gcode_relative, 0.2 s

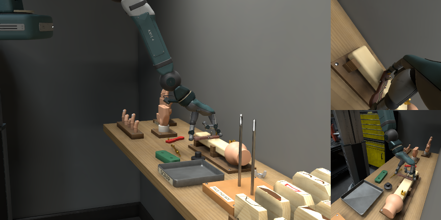R 701 2 70, 12 -23 -97, 95 31 4, 70, tips 16 -12 123, 15 101 125, 7 43 74. Camera 500 -1537 458, 3 98 -19, 100 -4 0

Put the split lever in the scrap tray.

G91 G1 X0.0 Y0.0 Z-0.8 A0.0 B0.0 C0.0 S61.3
M100 (thumb) -0.8 11.1 0.6
M100 (index) 0.1 -8.2 1.7
